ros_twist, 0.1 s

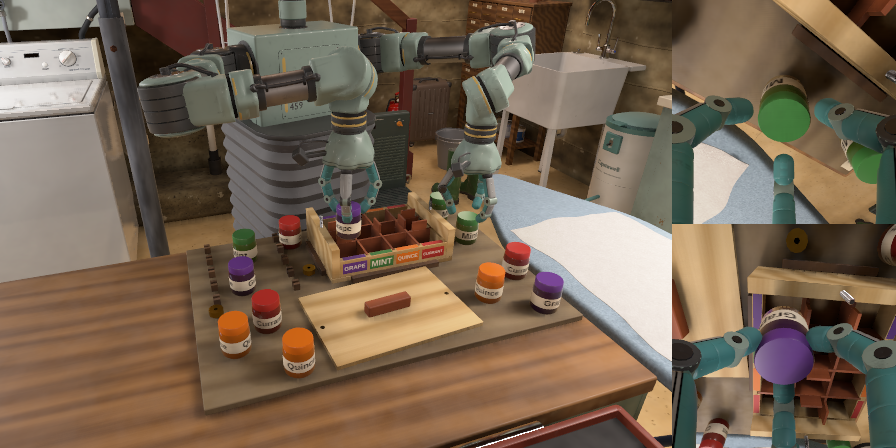R 479 -136 147, 0 0 -100, -78 63 0, 39, tips 0 -27 146, 24 14 146, -23 13 146. L 521 137 90, 0 -1 -100, -63 -78 0, 53, tips 0 35 146, 30 -17 146, -30 -17 147. Base. Camera 1157 -578 549, -75 46 -47, 53 85 -1

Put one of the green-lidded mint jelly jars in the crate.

right_twist: {linear: {x: 0.003, y: 0.009, z: -0.051}, angular: {x: 0.00, y: 0.00, z: 0.00}}
right_gripper: {position: 0.024}
right_thumb: {thumb_x: 0.000, thumb_y: 0.000, thumb_z: 0.000}
right_index: {index_x: 0.000, index_y: 0.000, index_z: 0.000}
right_middle: {middle_x: 0.000, middle_y: 0.000, middle_z: 0.000}
left_twist: {linear: {x: 0.005, y: 0.000, z: -0.060}, angular: {x: 0.00, y: 0.00, z: 0.00}}
left_gripper: {position: 0.053}
left_thumb: {thumb_x: 0.000, thumb_y: 0.000, thumb_z: 0.000}
left_index: {index_x: 0.000, index_y: 0.000, index_z: 0.000}
left_middle: {middle_x: 0.000, middle_y: 0.000, middle_z: 0.000}
cmd_vel: {linear: {x: 0.000, y: 0.000}, angular: {z: 0.00}}
